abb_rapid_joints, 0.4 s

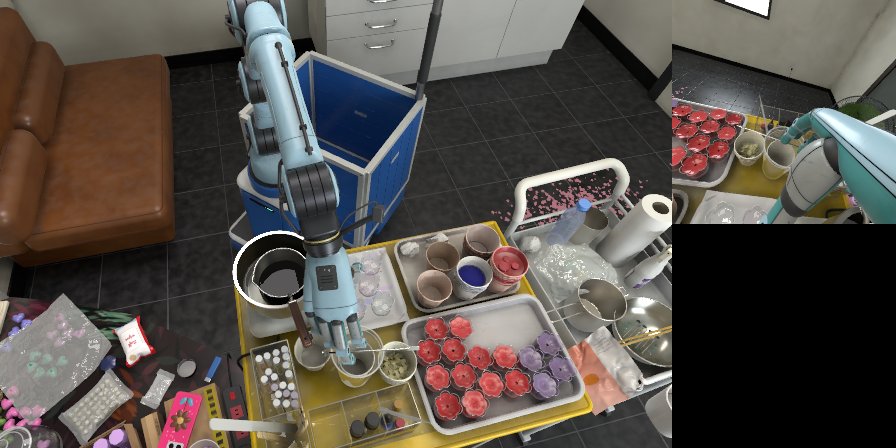R joints -48 13 1 88 4 41 21, 698 563 1035, -18 22 -96, 86 51 -5, 114, tips 20 -36 136, 25 105 149, 5 133 148, -15 100 145, -33 89 130. Camera 979 690 1784, -48 -29 -83, -53 85 0
MoveAbsJ [-48.0,12.9,1.0,88.0,3.7,40.6,21.2], vmax, fine, tool0;
g_MoveTo 114.2;
Set_thumb [20.2,-36.5,136.1];
Set_index [25.4,104.9,148.8];
Set_middle [4.5,132.8,148.5];
Set_ring [-14.8,99.9,144.9];
Set_little [-32.9,88.8,129.8];

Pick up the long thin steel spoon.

MoveAbsJ [-52.3,14.7,-1.0,82.8,-0.3,46.0,27.6], vmax, fine, tool0;
Set_thumb [20.3,-37.7,135.7];
Set_middle [4.6,132.9,147.8];
Set_ring [-14.9,99.8,144.9];
Set_little [-32.9,88.7,129.8];
